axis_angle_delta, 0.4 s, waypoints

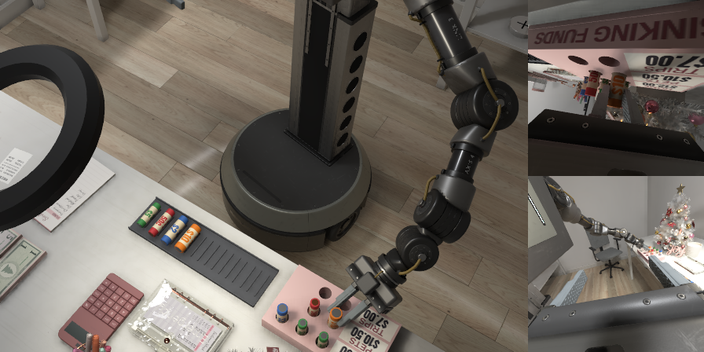R 315 -61 367, -3 99 -10, 100 4 5, 110. L 566 604 76, 80 -20 -57, 24 97 0, 24. Camera 993 811 1209, -41 -40 -82, -70 71 0

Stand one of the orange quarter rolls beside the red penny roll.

right position: 0.0 0.0 0.0
left position: 0.0 0.0 -1.0; rotation: 0.16 -0.97 0.19 0.1; gripper: 0.0
